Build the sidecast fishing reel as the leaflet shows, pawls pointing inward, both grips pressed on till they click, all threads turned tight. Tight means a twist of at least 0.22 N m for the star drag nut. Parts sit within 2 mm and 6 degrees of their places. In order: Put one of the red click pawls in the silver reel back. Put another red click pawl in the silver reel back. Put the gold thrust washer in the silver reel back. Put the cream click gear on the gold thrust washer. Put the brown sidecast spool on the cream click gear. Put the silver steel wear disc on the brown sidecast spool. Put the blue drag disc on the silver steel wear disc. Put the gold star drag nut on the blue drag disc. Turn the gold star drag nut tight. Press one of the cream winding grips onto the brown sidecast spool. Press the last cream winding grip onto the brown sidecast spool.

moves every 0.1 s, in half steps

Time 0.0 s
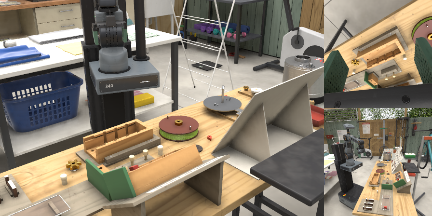C525 R452584575500600501596500529094e441519657

hold
B504500502
B515500506
B530500512
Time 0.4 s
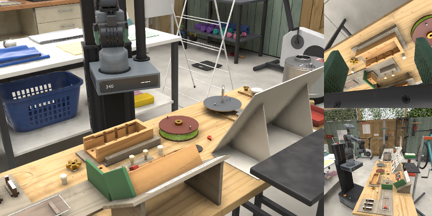C525 R454583572500600500595500530094e442519655

B543501518
B553501523
B559501525
B560501524
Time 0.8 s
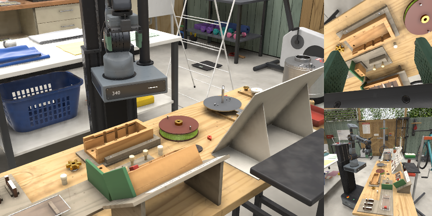C525 R468584551500600500593500536094e450519636

B559501525
B553501522
B544501518
B530501512
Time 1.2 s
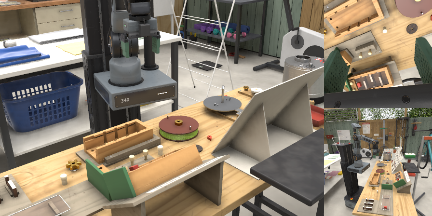C525 R483584534499600501591500542094e460519615

B516500506
hold
hold
hold
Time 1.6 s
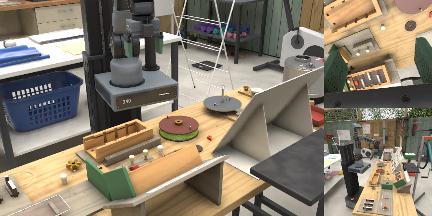C525 R484583532500600500591500542094e462519612

hold
hold
hold
R516518501500502500460
R532538502500504500460
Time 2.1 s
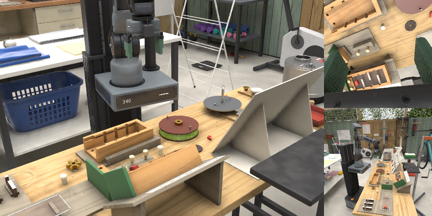C525 R485585532500600500591500542094e462519612

R553562503500506500460
R567578502500510500500
R579588503501512498460
R583594503501512498460
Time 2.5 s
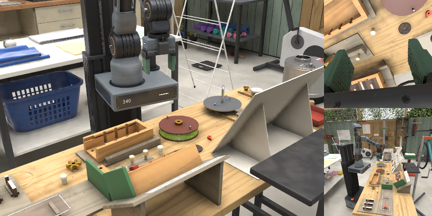C525 R498600533499600501593500536073e466520605

R585596504498510499460
R582594505498510499466
R582596505498512499500
R582598505499512497500
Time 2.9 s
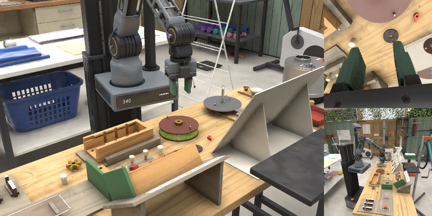C525 R516620534499600500596501528037e477525594

R581598504499510497500
R578598504501510498500
R572596503500510500500
R560590503498508499500
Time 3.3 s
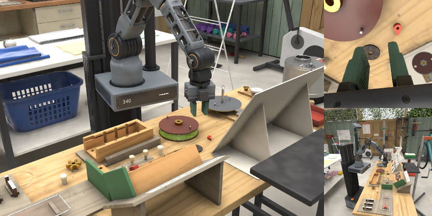C525 R530638535499600501598500522030e491536583

R542574501498506499500
R523550501
R510524499
hold
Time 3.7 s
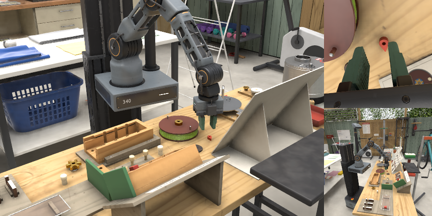C525 R538652535499600500598501518030e498543579

hold
hold
hold
R504518505
R505534510
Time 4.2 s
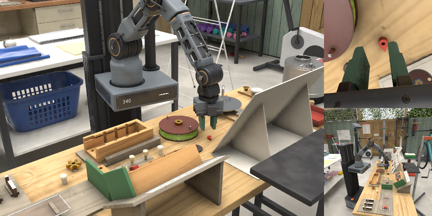C525 R538654535500600500598500518030e498543579

R507540511500498500500
R505536508
R502532504
R502526501
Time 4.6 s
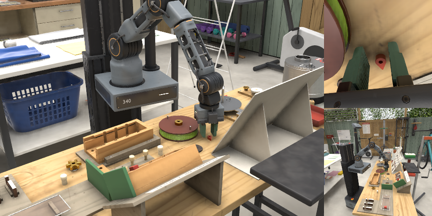C525 R539661537500600500598500519030e501547577

R502516501
hold
hold
R500504500500500500470
hold
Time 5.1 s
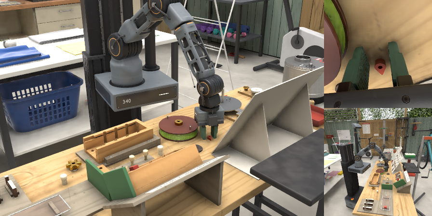C525 R540663537500600500598500519030e502548576

hold
hold
hold
hold
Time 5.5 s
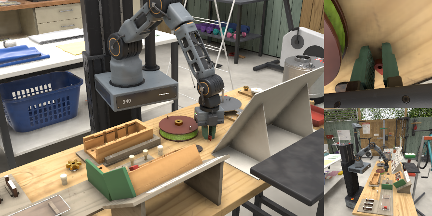C525 R540663537500600500598500519015e502548576

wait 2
R499484502
R503462507500502500500
R512436522500510500500
R523422543500520500500
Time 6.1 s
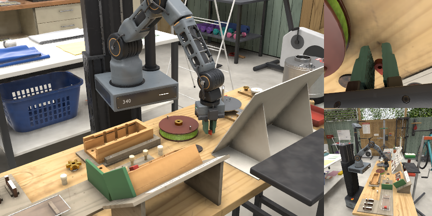C525 R540658538500600500598500518015e500544580

R533420564501532498500
R541426578501538498500
R544436587502542501500
R548442592502544501500
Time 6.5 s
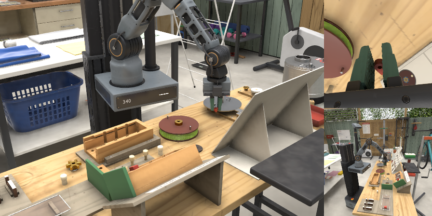C525 R548640555500600500600500490015e497534592

R550446596503546499500
R549448598501548498500
R549450598502548501500
R551454599502548501500
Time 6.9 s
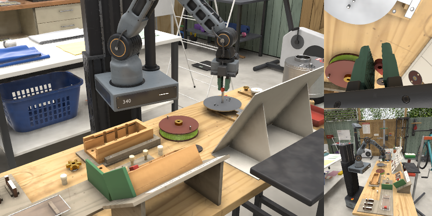C525 R557630572500600499592500461015e496530604

R553468600503548499500
R553486603501548498500
R547526589500544500500
R539564572500536500500
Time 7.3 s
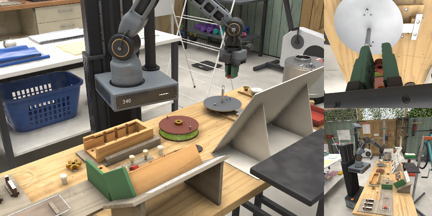C525 R569627595500600499571500429015e500531611

R527588548503524499500
R514590526501514498500
R506576509
R502554501
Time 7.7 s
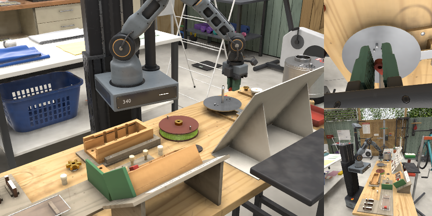C525 R573644602500600500561500421015e511538612

R500526500
hold
hold
R496508502
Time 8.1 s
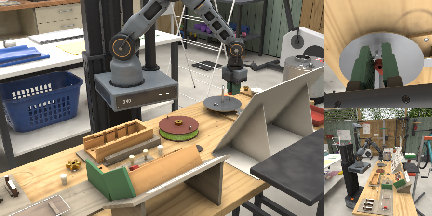C525 R573647602500600500561500421015e512539612

R492516505
R493520503
R496518502
R500516500
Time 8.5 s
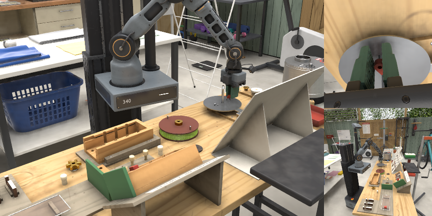C525 R572651603500600500561500421015e513541612

R500516500
R500514500
R500514500
R500508500
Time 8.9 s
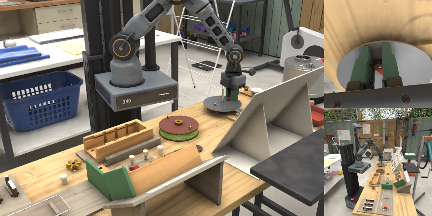C525 R572654603500600500561500421015e515542612

hold
hold
R500504500500500500510
hold
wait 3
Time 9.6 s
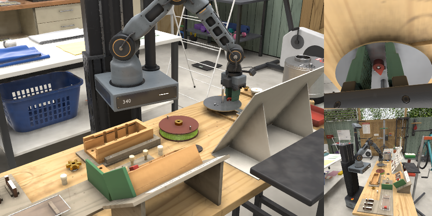C525 R572654603500600500561500421024e515542612

hold
R496494502
R496476502
R500456514501496498500
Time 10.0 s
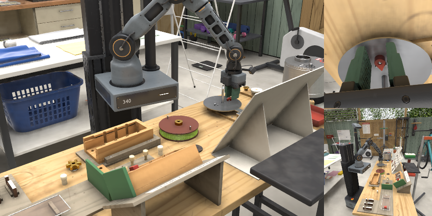C525 R572652603500600500561500421025e514541612

R500446538501484498500
R500460567500472500506
R500492590499462502500
R500520597500458500500
